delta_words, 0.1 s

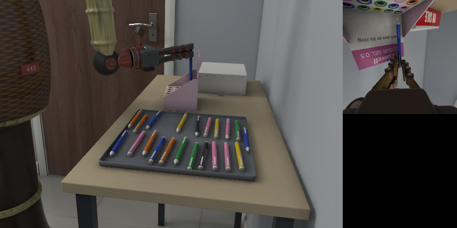R 55 168 1099, 88 -7 48, -48 -4 88, 9. Base. Camera 347, 1 34 94, 100 -2 0

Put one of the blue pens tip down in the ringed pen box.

R right 3 down 3 away 4 tipnear 1 close 9 B500500500
